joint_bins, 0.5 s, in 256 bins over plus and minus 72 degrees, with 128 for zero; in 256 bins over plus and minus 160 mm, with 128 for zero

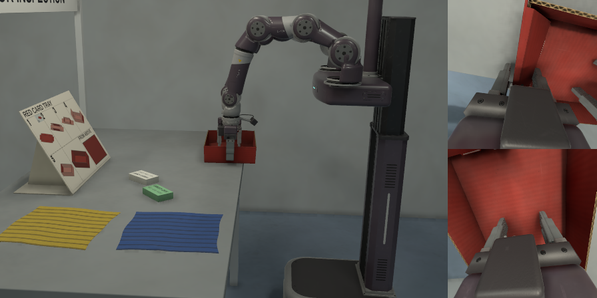R joints -15 69 13 78 -140 -22 63, 477 -21 18, -2 25 -97, 100 8 0, 70. L joints -8 59 21 85 0 14 13, 458 133 28, 1 0 -100, 9 -100 0, 48. Torso joints 789. Base. Camera 266 2084 580, 11 -96 -26, -99 -11 1

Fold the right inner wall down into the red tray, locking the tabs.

128 128 128 128 128 128 128 190 128 128 128 128 126 127 130 69 128 128 128 128
